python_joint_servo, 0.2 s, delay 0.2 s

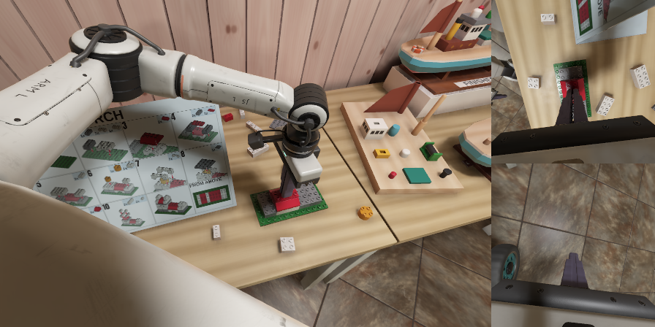R joints -16 9 9 28 -87 -3 -98, 73 -423 333, 19 -27 -94, -5 -96 26, 0. L joints 84 22 -100 92 -97 78 -157, 455 68 807, 0 0 -100, 75 66 0, 3. Torso joints 343. Base. Head 25 52. Camera 138 32 1305, 56 26 -79, 42 -91 0
right.servo_j([-0.286, 0.155, 0.165, 0.489, -1.511, -0.056, -1.707])
right.gripper.move(0.000)
left.servo_j([1.460, 0.386, -1.747, 1.613, -1.687, 1.356, -2.746])
left.gripper.move(0.003)
torso.move(0.343)
base.move(0.000, 0.000, 0.000)
head.move(0.437, 0.907)

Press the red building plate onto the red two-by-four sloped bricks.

right.servo_j([-0.287, 0.155, 0.165, 0.489, -1.511, -0.056, -1.708])
left.servo_j([1.476, 0.393, -1.737, 1.626, -1.673, 1.373, -2.739])
left.gripper.move(0.043)
